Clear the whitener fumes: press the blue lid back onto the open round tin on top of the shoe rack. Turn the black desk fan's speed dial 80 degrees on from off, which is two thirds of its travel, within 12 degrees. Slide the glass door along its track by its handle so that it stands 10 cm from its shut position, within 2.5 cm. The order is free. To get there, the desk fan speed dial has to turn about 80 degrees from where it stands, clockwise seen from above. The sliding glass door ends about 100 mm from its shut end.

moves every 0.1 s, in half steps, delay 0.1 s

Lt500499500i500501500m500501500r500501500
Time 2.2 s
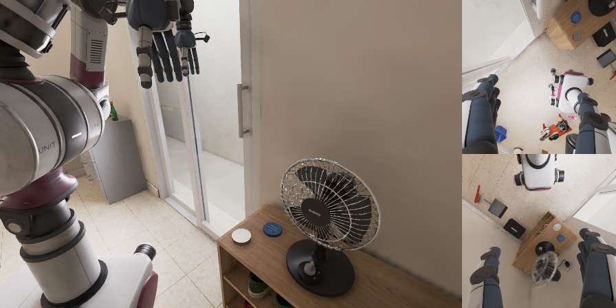C523 R460506367500600500502500600126t500425645i523574647m500574647r477574647e425466298 L454507481500600500498500400126t500576645i523426647m500426647r477426647e408454417

L505508504501498498500t500491500i500509500m500509500r500509500
L511520508505496496500t500488500i500512500m500512500r500512500
L523538519509492494500t500489500i500511500m500511500r500511500
L536558529516488492500t500491500i500511500m500511500r500511500
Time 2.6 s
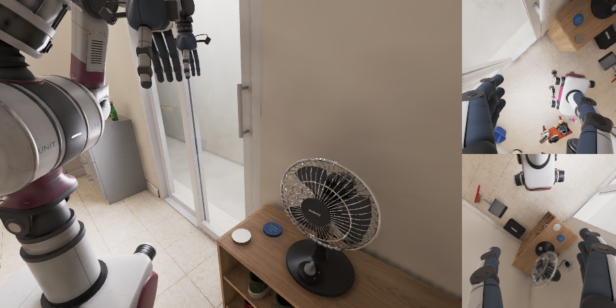C523 R460506367500600500502500600126t500425645i523574647m500574647r477574647e425466298 L457511484502600504501504400109t500565645i523438647m500438647r477438647e410456417

L545574536520484487500t500493500i500511500m500511500r500511500e529518491
L550582537522482484500t500494500i500511500m500511500r500511500e524514495
L549584534523482479500t500494500i500511500m500511500r500511500e517510497
L549584528524482478500t500493499i500511500m500511500r500511500e515510496
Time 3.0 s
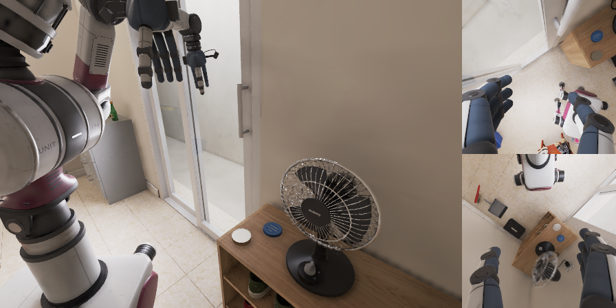C523 R460506367500600500502500600126t500425645i523574647m500574647r477574647e424466298 L467528492512597519514517403089t500558646i523451647m500451647r477451647e416459416

L547582520523482475500t500492499i500511500m500511500r500511500e516512495
L547578514520484473500t500491500i500510500m500510500r500510500e511508498
L542572506519486471500t500490500i500505500m500505500r500505500e509506502
L540566500518488469500t500490500i500504500m500504500r500504500e509504502
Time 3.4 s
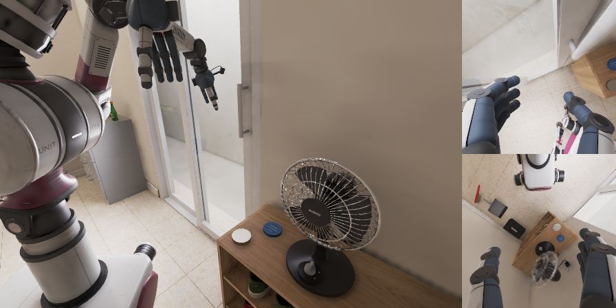C523 R460506367500600500502500600126t500425645i523574647m500574647r477574647e425467298 L477545495526590535530527409069t500549645i523462647m500462647r477462647e419461416

L536558492517488467500t500490500
L531552485513490465500t500499500i500503500m500503500r500503500
L527546480512492464500t500489499i500508499m500508499r500508499
L522538477509494464500t500498499i500501499m500501499r500501499
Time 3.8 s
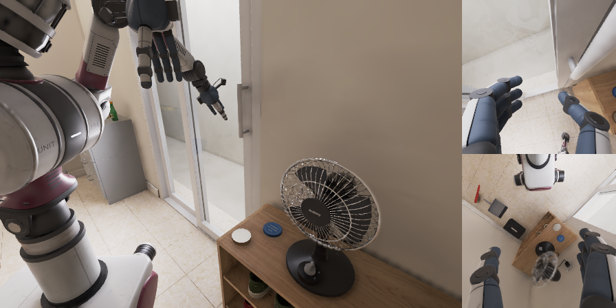C523 R460507367500600500502500600126t500425645i523574647m500574647r477574647e424466298 L485557492545575548545527415054t500539645i523468646m500468646r477468646e418459423

L518528469506496465500t500487498i500504499m500504499r500504499
L516520462505498464500t500499500i500496500m500496500r500496500
L515512456503498462500t500501500
L512506454501500461500
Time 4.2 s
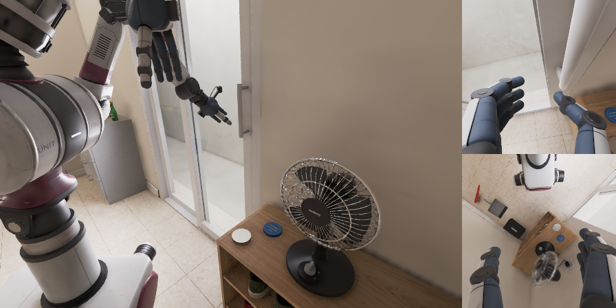C523 R460506367500600500502500600126t500425645i523574647m500574647r477574647e424466298 L489561485560562551552518417052t500535645i523466646m500466646r477466646e414456449

L507500453499502462500
L503496455496504465500
L502494464496504472500
L500496473497504480500
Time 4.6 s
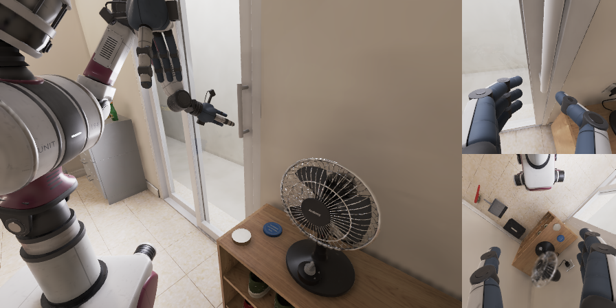C523 R460506367500600500502500600126t500425645i523574647m500574647r477574647e424466298 L490560475575545548553502415055t500537645i523464646m500464646r477464646e416460459

L501498486500502487500
L501500496
L500500500
hold
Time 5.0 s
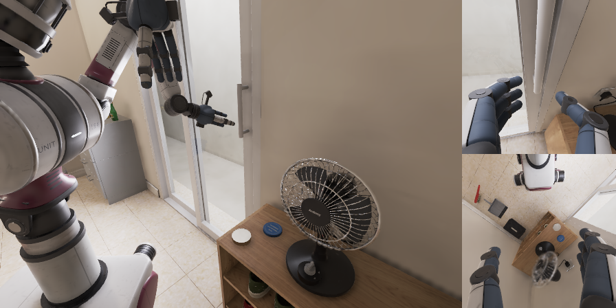C523 R460506367500600500502500600126t500425645i523574647m500574647r477574647e424466298 L490559474577542548553500415055t500537645i523464646m500464646r477464646e418462460

Lt500499500i500501500m500501500r500501500
L505504504t500495500i500505500m500505500r500505500
L513506510
L529510519t500495500i500505500m500505500r500505500
L544516528t500496500i500505500m500505500r500505500
L549518531t500496500i500505500m500505500
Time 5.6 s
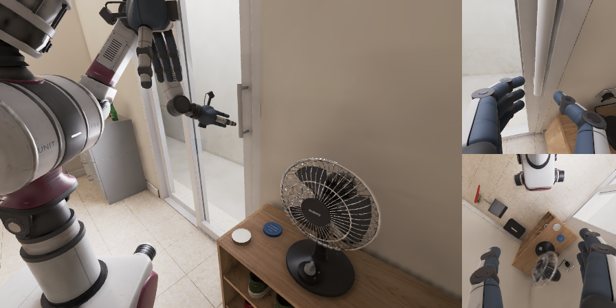C523 R460506367500600500502500600126t500425645i523574647m500574647r477574647e424466298 L496562477577542548553500415044t500532645i523470646m500470646r477470646e421465462

L544516528499500502500t500496500i500505500m500505500r500505500
L532510521t500496500i500504500m500504500r500504500
L519506511t500496500i500504500m500504500r500504500
L509504504t500496500i500504500m500504500r500504500
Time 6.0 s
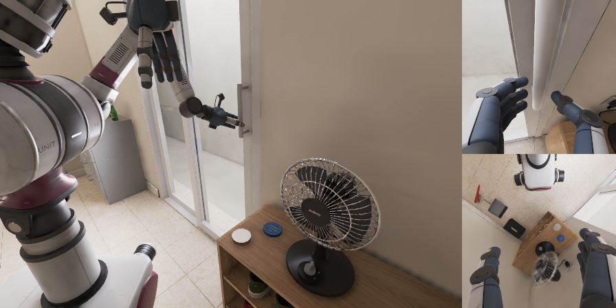C523 R460506367500600500502500600126t500425645i523574647m500574647r477574647e424466298 L503564482577543548553500415036t500528645i523475646m500475646r477475646e424468464

Lt500496500i500504500m500504500r500504500
Lt500496500i500504500m500504500r500504500
Lt500496500i500504500m500504500r500504500
Lt500496500i500504500m500504500r500504500
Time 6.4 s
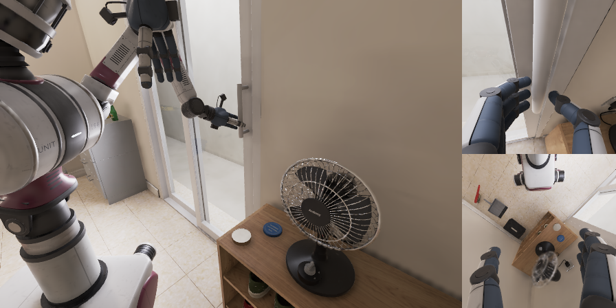C523 R460506367500600500502500600126t500425645i523574647m500574647r477574647e424466298 L503564482577543547553500415027t500524645i523479646m500479646r477479646e424468464

Lt500496500i500504500m500504500r500504500
L498500503t500496500i500504500m500504500r500504500
L494500508t500496500i500504500m500499500r500504500
L488500513t500499500i500504500r500504500
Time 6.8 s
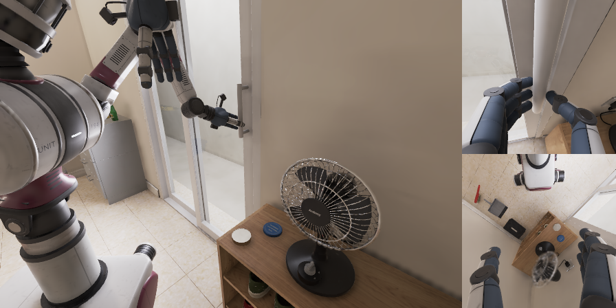C523 R460506367500600500502500600126t500425645i523574647m500574647r477574647e424466298 L503564482577543547553500415020t500520645i523484646m500483647r477484646e424468465

L480500520t500501500i500504500r500504500
L472500531t500498499i500504500m500499500r500504500
L464502543t500488496i500502499m500503499r500502499
L457502548t500471491i500506497m500509497r500506497
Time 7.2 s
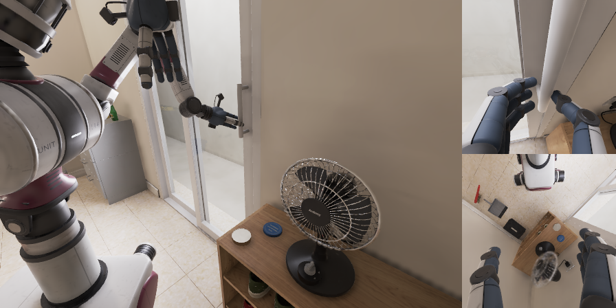C523 R460507367500600500502500600126t500425645i523574647m500574647r477574647e424466298 L500564486578543547552500414037t500536647i523488646m500481646r477488646e420468470

L451504553t500454483i500511495m500514495r500511495
L446504560t500448481i500511495m500513495r500511495
L444504563i500507497m500508497r500507497
L447504558m500503499
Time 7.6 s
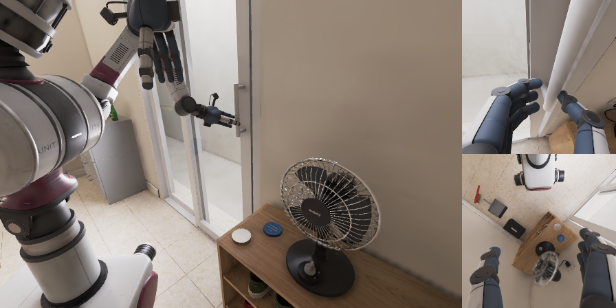C523 R460507366500600500502500600126t500425645i523574647m500574647r477574647e424466298 L493564493578543546551500414023t500535647i523499641m500494642r477498641e413467477

L456502550t500460483i500501500e474496515
L472502534t500468485i500509496m500501500e491492496
L489502522t500474487i500516493m500507497e501492486
L502502514502500501500t500479490m500510496e506496489
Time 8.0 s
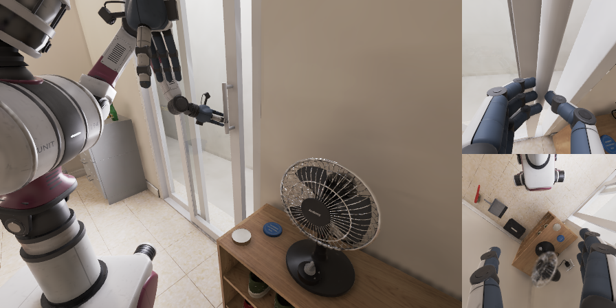C523 R459506367500600500502500600126t500425645i523574647m500574647r477574647e424466298 L484564500577543547553499415008t500515642i523486645m500489644r477500641e409466479

Li500520491m500511495e505500494
hold
hold
Lt500481492i500518492m500511496
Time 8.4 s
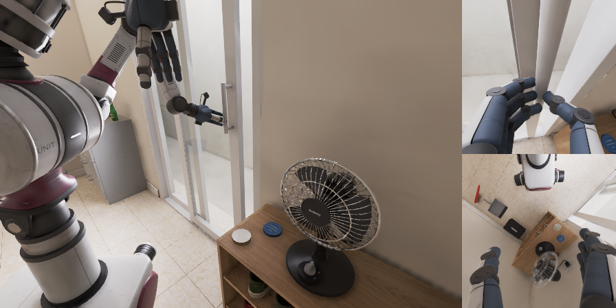C523 R459506366500600500502500600126t500425645i523574647m500574647r477574647e425466298 L484564501577543547552499415008t500515642i523487645m500489644r477500641e409466478

L504502511t500491497i500510497m500505498e507498490
L503502510t500501500i500500501m500499500e512496484
L501502506t500501500i500498500m500498500r500498500e513494480
L498500503t500502499i500497499m500496500r500497500e511492478
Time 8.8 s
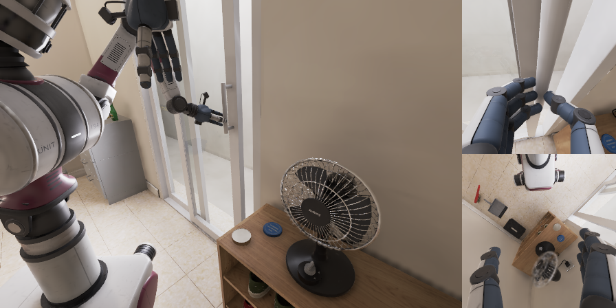C523 R460506367500600500502500600126t500425645i523574647m500574647r477574647e425466298 L484564501577542547552500415011t500518643i523486646m500489643r477500641e411465475

L491498498t500502500i500496500m500495501r500495501e508490476
L483496493t500509500i500489500m500489501r500483503e505488474
L472492484t500520501i500481501m500480502r500472504e502482464
L467490473t500526501i500476501m500475502r500465504e503476452
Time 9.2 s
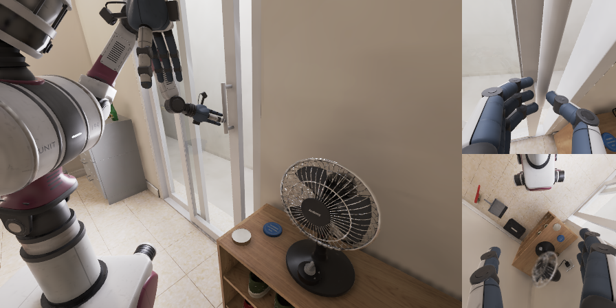C523 R460506367500600500502500600126t500425645i523574647m500574647r477574647e425466298 L480563499577543547552500415030t500526643i523476646m500478645r477484644e412462470

L474496461499504504500t500530502i500472501m500471502r500471504e511480441
L491506451499510512500t500528501i500473500m500470501r500468501e522484427
L520522440499514519500i500478500m500478500r500475500e534494421
L542534429496518522500t500513499m500487499e535504432
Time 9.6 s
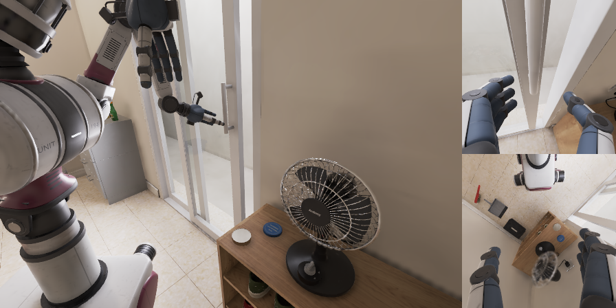C523 R460506367500600500502500600126t500425645i523574647m500574647r477574647e424466298 L480565487576550541546504411099t500559645i523441647m500442647r477443647e416459455

L555540426497520525500
L557542426497522525500
L557540426497522525500t500502500
L557540426497522525500m500499500
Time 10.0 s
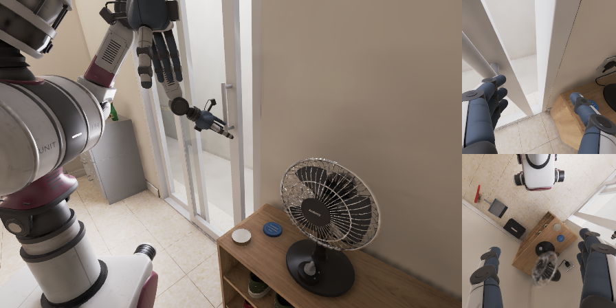C523 R460506367500600500502500600126t500425645i523574647m500574647r477574647e424466298 L490574473572563530532508406106t500563645i523438647m500439646r477439647e424462444

L559540424497522525500
L557542426497522525500
L557542426497522525500
L557540426495522526500
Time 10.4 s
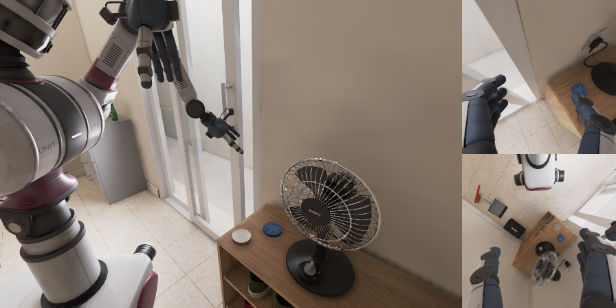C523 R460506367500600500502500600126t500425645i523574647m500574647r477574647e425466298 L503583456562576518515511402108t500564645i523438647m500438646r477439647e431468436

L559540424494522525500
L560542425495522524500
L559542427497522525500
L557542426497522525500
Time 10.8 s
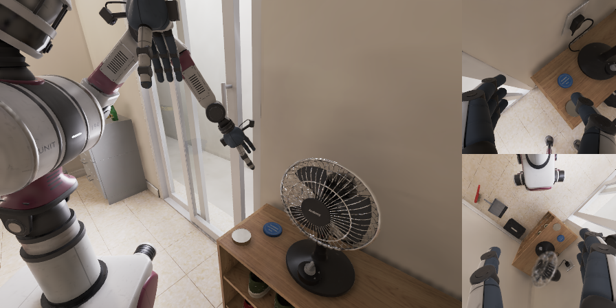C523 R460506367500600500502500600126t500425645i523574647m500574647r477574647e424466298 L515592440549587507497509400108t500564645i523438647m500438646r477439647e440478431

L557542426497522525500
L559542427495522524500
L558540428496522522500e544580495
L553536435497518520500e541586495
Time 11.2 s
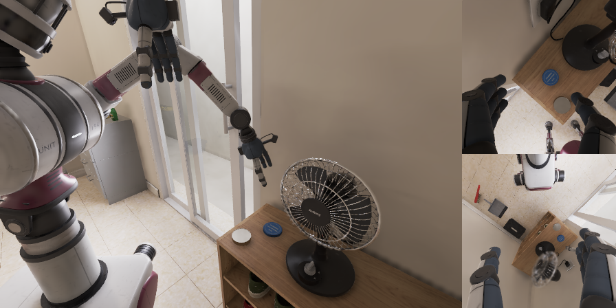C523 R460506367500600500502500600126t500425645i523574647m500574647r477574647e424466298 L527601424532595498480504402108t500564645i523438647m500438646r477439647e450493428

L541528451498514516500e528572493
L527518467497510510500
L512508484
hold
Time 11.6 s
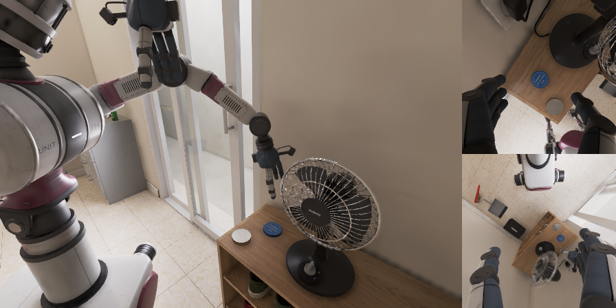C523 R460507367500600500502500600126t500425645i523574647m500574647r477574647e425466298 L533606416523597495472501404108t500564645i523438647m500438646r477439647e454505427

hold
L500500500
Lr500499500
Lt500502500i500493499m500498500r500493499
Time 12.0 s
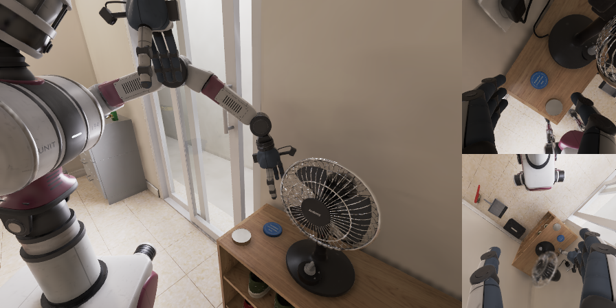C523 R460506367500600500502500600126t500425645i523574647m500574647r477574647e425466298 L533606416523597494472501404108t500564645i523438647m500438646r477438647e454505427

Lt500506501i500484496m500494501r500484496
Lt500509500i500471490m500490500r500470490
Lt500506501i500472488m500491500r500471487
Lt500506500i500479488r500479489
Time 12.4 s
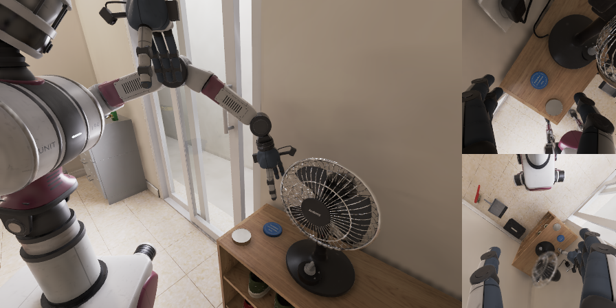C523 R460506367500600500502500600126t500425645i523574647m500574647r477574647e425466298 L533606416523597494472501404126t500572645i523408637m500427646r477407636e454505427

Li500489492r500490493
Li500492494r500493495
Lr500496496
R500502500 L500502500
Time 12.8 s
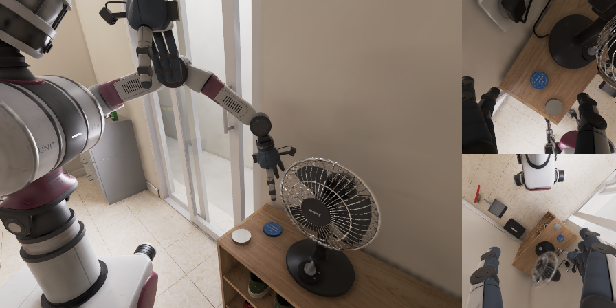C523 R460506367500600500502500600126t500425645i523574647m500574647r477574647e425466298 L533606416523597494472501404126t500576645i523397629m500426647r477398630e454505427

R503510500e493496502 L500514500e505508496
R507526500500500503500e489500504 L500532500500500503500r500496497e512518494
R508540499e494510505 L500548500r500496496e519524491
R510552500500500503500e497520500 L503556500500500503500e523526489
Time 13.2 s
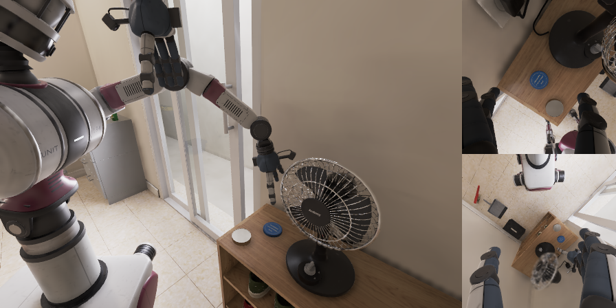C523 R461512367499600500502500600126t500425645i523574647m500574647r477574647e423467299 L533613416522597494472501404126t500575645i523397629m500426647r477398630e457509426

R506558499e504526498 L501560498r500499499e526530489
R500554500499500502500e519538491 L498556499e524528491
R500544500e536550485 L499548502e522522494
R502538501e546558482 L500538500499500502500e521518495
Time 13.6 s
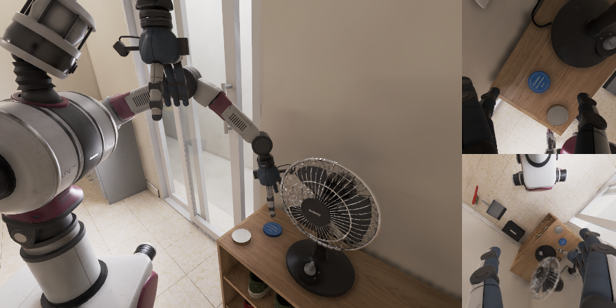C523 R462524367497600500502500600126t500425645i523574647m500574647r477574647e428475297 L533625416521598495472501404126t500575645i523397629m500426647r477397629e462515424

R500538500e551564481 L500536500e521518495
R500538500e556570482 L500538500e519518494
R500540500e562574484 L500540500e521520495
R498538499e558572488 L501536498e518518496
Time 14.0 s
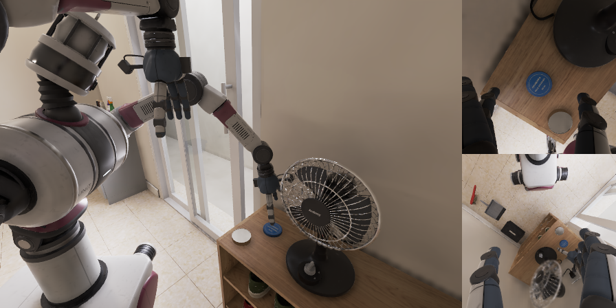C523 R462532367498600500502500600126t500425645i523574647m500574647r477574647e440490293 L533634416520598494472500404126t500575645i523397629m500426647r477397629e466519423

R496536499e559572491 L500534500501500498500e516518495
R494532501500500500500e552566496 L500528500e514516495
R494530501501500498500e550564500 L503524500e511514496
R492526501e546560502 L503520500500500497500e509512494
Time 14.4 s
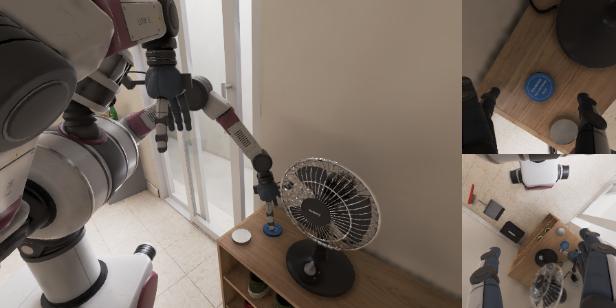C523 R461540367498600500502500600126t500425645i523574647m500574647r477574647e451505292 L533640416521598495472501404126t500575645i523397629m500426647r477397629e469523422

R493518500500500497500e535548506 Le504506495
R493504500e518524506 L502496501500500497500
R494498501 L500494500
hold
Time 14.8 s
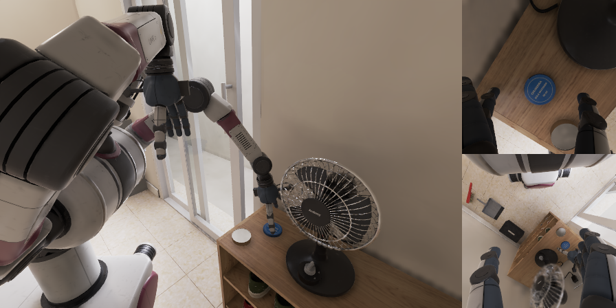C523 R460541367500600500502500600126t500425645i523574647m500574647r477574647e455510292 L534640416524597494472501404126t500575645i523397629m500426647r477397629e469522421

hold
R506506499
Lt500496500m500504500
L497506500502500504500t500488500m500512500
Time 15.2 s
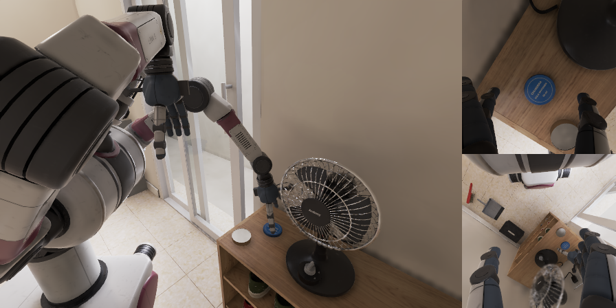C523 R460541367500600500502500600126t500425645i523574647m500574647r477574647e455511292 L533641416523597494472501404126t500574646i523397629m500428647r477397629e469523421

L497518500503500510500m500512500
L497534500504500515500t500491499m500511500
L497540500506500519500t500493499m500504500
L497546500505500516500t500494499m500504499
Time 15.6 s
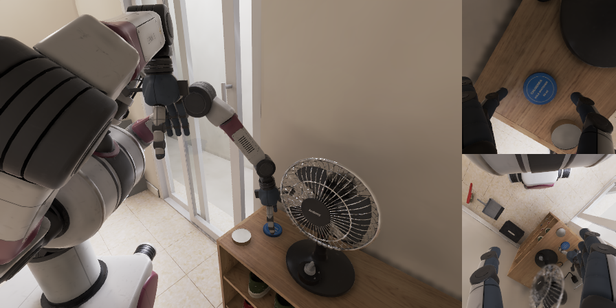C523 R460541367500600500502500600126t500425645i523574647m500574647r477574647e455511292 L533646416513599497472501404103t500562645i523397629m500441647r477397629e472529418

L499546502502500511500t500501501m500505501
L497540500t500492502i500502502m500522501r500504504
L500530500t500498500i500500499m500501500r500500501
L501518498t500497499
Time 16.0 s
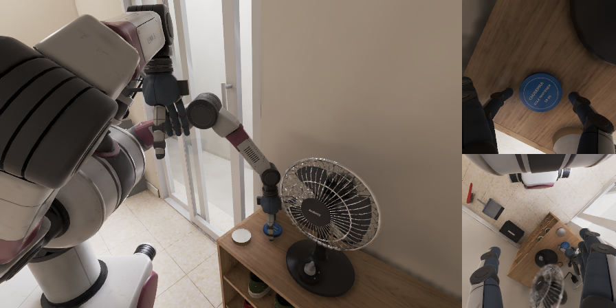C523 R460541367500600500502500600126t500425645i523574647m500574647r477574647e455511292 L532654416508600498472500404086t500557647i523399630m500454648r477399631e476536418

L500514500m500490499
Li500498498m500492499r500499499
Lt500500499i500498498m500492499
Lm500491499
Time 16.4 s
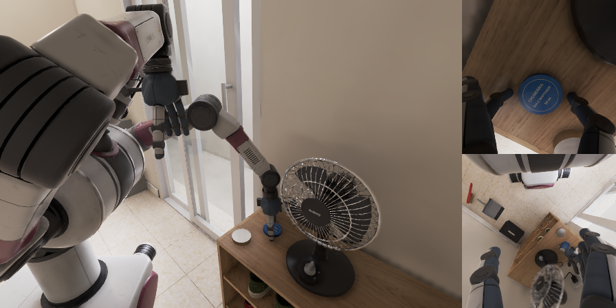C523 R459541367500600500502500600126t500425645i523574647m500574647r477574647e456511292 L532655416509600498472501404092t500557645i523401633m500448646r477399631e476537418

Lt500501499m500492500r500498498
Li500498498m500492500
Li500495496
L499510502e505504516
